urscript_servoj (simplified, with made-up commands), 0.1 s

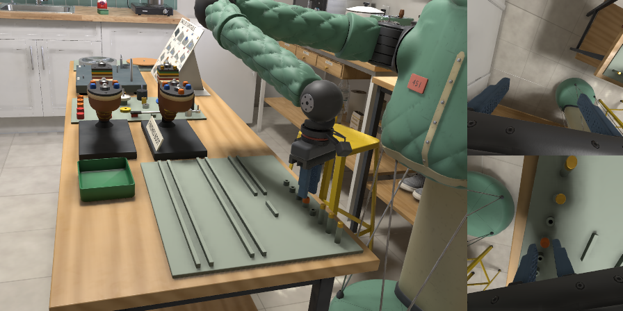R joints 100 23 -106 123 -89 75 -10, 553 63 851, 0 0 -100, 95 31 0, 25. L joints 4 111 11 114 115 -95 26, 564 563 1156, 0 0 -100, 0 -100 0, 110. Torso joints 564. Base. Camera 1142 788 1306, -44 -81 -39, -89 45 7
right: servoj([1.7494, 0.4056, -1.8553, 2.1436, -1.5583, 1.3030, -0.1699])
right: rq_move(197)
left: servoj([0.0653, 1.9314, 0.1959, 1.9830, 2.0024, -1.6508, 0.4539])
left: rq_move(0)
set_torso([0.564])
set_base([0.000, 0.000, 0.0000])

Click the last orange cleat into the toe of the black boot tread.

right: servoj([1.7357, 0.4041, -1.8657, 2.1412, -1.5781, 1.2958, -0.1670])
set_base([0.000, 0.000, 0.0001])
